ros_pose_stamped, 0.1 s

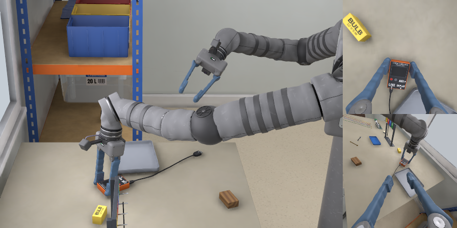R 540 -95 220, 28 82 -49, 90 -5 42, 40. L 708 225 20, 9 11 -99, 79 -61 0, 54. Camera 99 1552 984, 26 -86 -44, -95 -30 3
right_pose: {position: {x: 0.5400, y: -0.0946, z: 0.2197}, orientation: {x: -0.552, y: -0.665, z: -0.469, w: 0.181}}
right_gripper: {position: 0.0400}
left_pose: {position: {x: 0.7078, y: 0.2247, z: 0.0204}, orientation: {x: -0.896, y: -0.438, z: -0.066, w: 0.032}}
left_gripper: {position: 0.0538}

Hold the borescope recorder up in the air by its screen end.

right_pose: {position: {x: 0.5416, y: -0.0945, z: 0.2192}, orientation: {x: -0.554, y: -0.661, z: -0.471, w: 0.185}}
left_pose: {position: {x: 0.7074, y: 0.2232, z: 0.0284}, orientation: {x: -0.895, y: -0.440, z: -0.066, w: 0.032}}
left_gripper: {position: 0.0417}
